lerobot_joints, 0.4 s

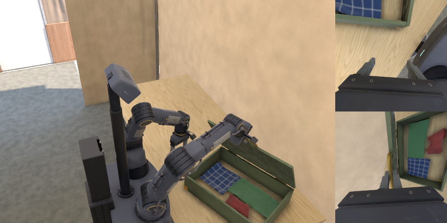R joints 10 12 32 85 -24 53 -92, 547 -155 432, 58 25 -78, -71 -32 -63, 10. L joints -83 52 -87 124 -142 -63 90, 320 126 187, -8 -4 -100, -91 -41 8, 90. Torso joints 517. Base. Camera -186 -1040 1387, 28 76 -59, 94 -35 0
{"right_j1.pos": 10.5, "right_j2.pos": 11.8, "right_j3.pos": 32.0, "right_j4.pos": 85.3, "right_j5.pos": -23.8, "right_j6.pos": 53.2, "right_j7.pos": -92.2, "right_grip.pos": 9, "left_j1.pos": -82.6, "left_j2.pos": 51.6, "left_j3.pos": -86.9, "left_j4.pos": 123.6, "left_j5.pos": -141.8, "left_j6.pos": -62.7, "left_j7.pos": 89.6, "left_grip.pos": 82, "t1.pos": 516.9, "forward.pos": 0.0, "left.pos": 0.0, "turn_left.pos": 0.0}

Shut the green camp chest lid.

{"right_j1.pos": 16.1, "right_j2.pos": 3.5, "right_j3.pos": 29.7, "right_j4.pos": 99.6, "right_j5.pos": -17.6, "right_j6.pos": 54.7, "right_j7.pos": -98.0, "right_grip.pos": 6, "left_j1.pos": -82.5, "left_j2.pos": 51.6, "left_j3.pos": -86.9, "left_j4.pos": 123.6, "left_j5.pos": -141.8, "left_j6.pos": -62.6, "left_j7.pos": 89.6, "left_grip.pos": 82, "t1.pos": 517.1, "forward.pos": 0.0, "left.pos": 0.0, "turn_left.pos": 0.0}
